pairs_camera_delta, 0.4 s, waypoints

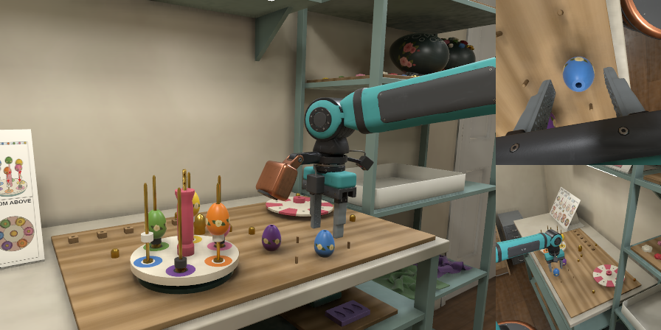R 164 129 760, -1 99 16, 49 14 -86, 58. Base. Camera 318, 1 -99 -16

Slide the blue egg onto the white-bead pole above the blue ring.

position x=-3 y=+37 z=+4 rotation rx=+0.0 ry=+0.0 rz=+0.2 | base forward=+0 left=+0 turn_left=+0.0
